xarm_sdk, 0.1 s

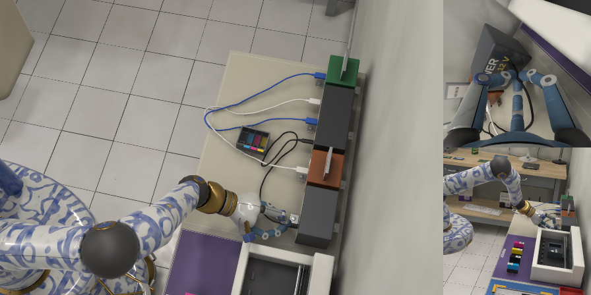R 586 341 43, 83 21 -51, -49 -15 -86, 4, tips 0 -10 144, 7 7 145, -7 6 145. Base. Camera 649 -55 1303, -21 37 -90, 91 41 -4
arm.set_servo_cartesian([585.9, 341.0, 43.1, -120.5, -1.0, -75.0])
arm.set_gripper_position(22)
arm.move_thumb(0.0, -9.7, 143.6)
arm.move_index(7.0, 7.4, 144.8)
arm.move_middle(-7.4, 6.0, 145.1)
base.move(0.0, 0.0, 0.0)

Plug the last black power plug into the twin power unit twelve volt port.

arm.set_servo_cartesian([588.7, 339.3, 42.9, -120.3, -1.1, -75.4])
arm.set_gripper_position(39)
arm.move_thumb(0.0, 1.2, 138.1)
arm.move_index(-10.5, -6.1, 132.3)
arm.move_middle(11.1, -6.5, 131.6)
base.move(0.2, 0.0, 0.0)
